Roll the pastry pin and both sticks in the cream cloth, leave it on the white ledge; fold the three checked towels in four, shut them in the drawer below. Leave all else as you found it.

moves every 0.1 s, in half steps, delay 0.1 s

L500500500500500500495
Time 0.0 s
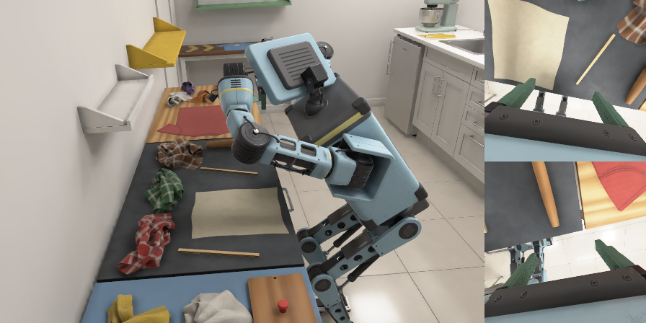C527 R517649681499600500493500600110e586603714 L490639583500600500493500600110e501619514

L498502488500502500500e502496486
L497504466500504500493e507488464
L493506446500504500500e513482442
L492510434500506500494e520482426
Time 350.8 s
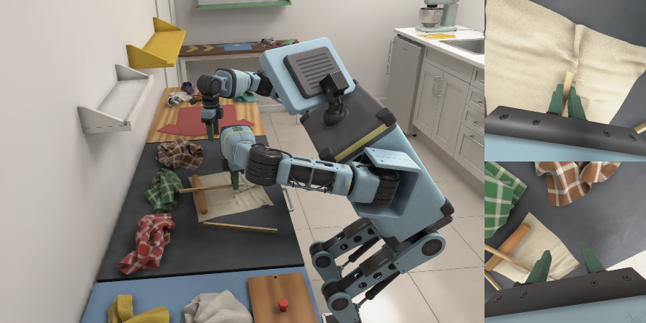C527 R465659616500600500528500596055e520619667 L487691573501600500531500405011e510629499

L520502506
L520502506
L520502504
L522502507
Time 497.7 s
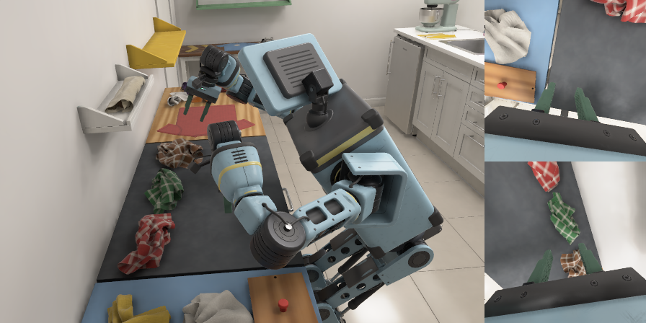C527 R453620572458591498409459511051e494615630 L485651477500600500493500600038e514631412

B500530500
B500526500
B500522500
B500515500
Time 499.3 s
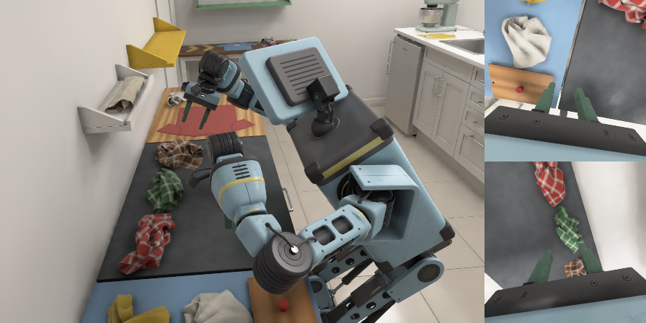C527 R454620559458591498409459511051e495615619 L485651464500600500493500600038e515631401

hold
hold
hold
hold
hold
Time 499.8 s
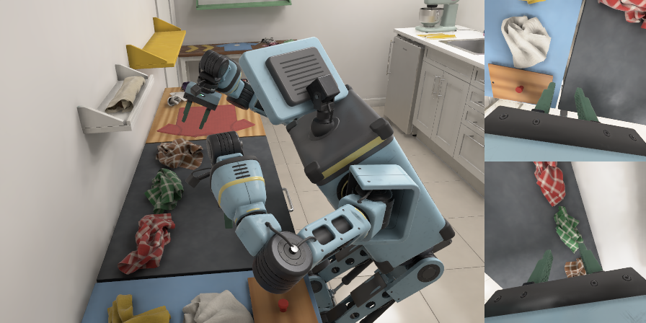C527 R454620559458591498409459511051e495615619 L485651464500600500493500600038e515631401

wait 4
B500498500
B500495500
B500494500
hold
R500502498498504498500 L496500500 B500502500
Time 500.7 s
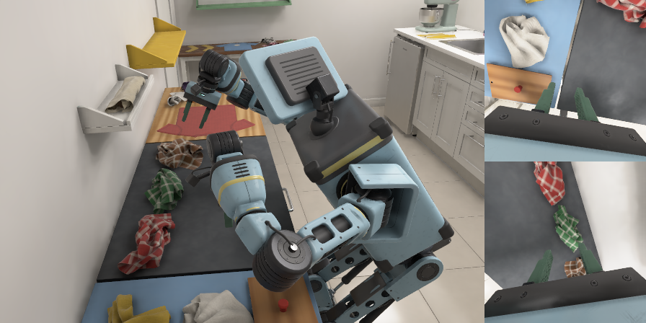C527 R453620561458591498409459511051e495615621 L485651466500600500493500600038e515631403

R498508490494516496500e502490498 L488502498500500502500e500494500
R496518484492528494497e504484498 L478504497500500504500e500486498
R496524486490532494500e504482496 L470504503500500504500e500482500
R494528484488530494500e502486494 L464506505500500504500e500480504
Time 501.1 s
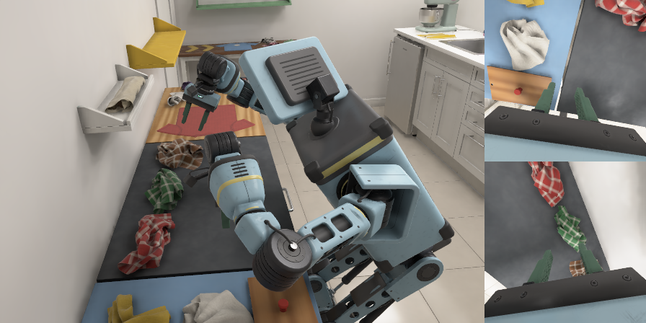C527 R453623557462592500411463526048e495613619 L482652465498600500493500600038e515629402

R491532476488530492500e500488490 L458508503500500504500e498478506
R491536472488530492500e498488488 L454508503500500504500e498478512
R491538472490530494500e498490486 L452508503500500506500e492478510
R489540472490530494500e494494484 L450510505e496478516
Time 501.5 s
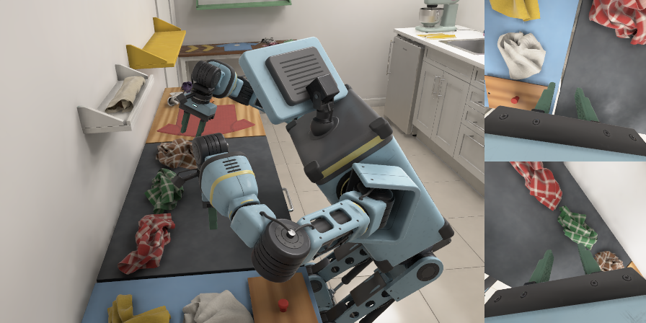C527 R451631552468595500418472549048e495610616 L472653466496600500493500600038e514624404

R489540470488530494497e491504480 L450510505500500504500e490476518
R487538470488530494500 L452510505498502506500e492482516
R487540474490530494500 L454510505
R487542472490532494500 L452512507500500506500
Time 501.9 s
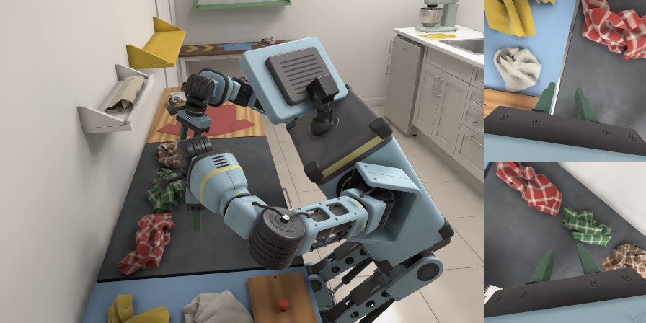C527 R448639546473596499430481569045e492612612 L461656468492600499493501600038e511620409

R483544470492532496500 L448516509
R479546467494532498500 L444518511500500504500
R477550467492532498500 L442520513500500506500
R475552465492532496497 L444520513500500506500
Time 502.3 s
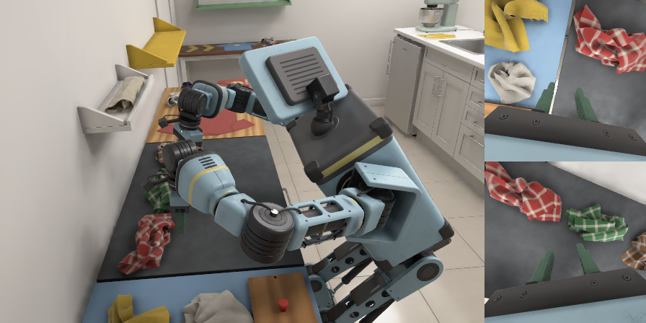C527 R444649539476597499449488585045e489617605 L450659470489599499493500600038e506623415

R475550465494532496500 L444520513500500506500
R477548467494532498500 L446520513
R479544471492532498500e491514468 L452518513500500504500
R483536476492530496500 L460516511498500506500
